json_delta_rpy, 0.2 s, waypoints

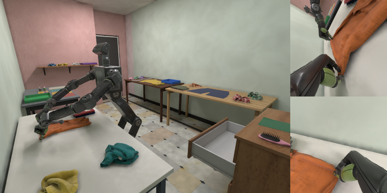R 610 -168 805, 0 52 -85, 100 0 0, 0, tips 17 38 125, 16 53 126, 7 45 63, -10 43 56, -22 42 51. L 624 95 796, 35 -6 -93, 0 100 -7, 1, tips 16 -36 124, 15 -61 126, 6 -44 73, -9 -41 64, -22 -39 59. Base. Camera 561 1328 1370, -58 -77 -27, -80 60 -2

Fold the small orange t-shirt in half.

{"right": {"position": {"x": 0.7, "y": 1.8, "z": 1.9}, "rotation": {"roll": -0.2, "pitch": 0.0, "yaw": 0.0}, "thumb": {"thumb_x": 3.9, "thumb_y": 40.9, "thumb_z": -21.8}, "index": {"index_x": 9.4, "index_y": -40.3, "index_z": -26.1}, "middle": {"middle_x": 0.0, "middle_y": -0.3, "middle_z": 0.1}, "ring": {"ring_x": -0.1, "ring_y": 0.3, "ring_z": -0.2}, "little": {"little_x": 0.7, "little_y": -0.8, "little_z": 0.7}}, "left": {"position": {"x": 0.5, "y": 3.1, "z": 0.6}, "rotation": {"roll": 0.5, "pitch": 0.2, "yaw": 0.1}, "grip": 0.00, "thumb": {"thumb_x": 0.1, "thumb_y": -0.1, "thumb_z": 0.0}, "index": {"index_x": 0.7, "index_y": 2.9, "index_z": -0.8}, "middle": {"middle_x": 0.0, "middle_y": 0.1, "middle_z": 0.0}, "ring": {"ring_x": -0.1, "ring_y": -0.1, "ring_z": -0.7}, "little": {"little_x": 0.4, "little_y": 0.0, "little_z": -0.8}}, "base": {"forward": -0.1, "left": 0.0, "turn_left": 0.0}}
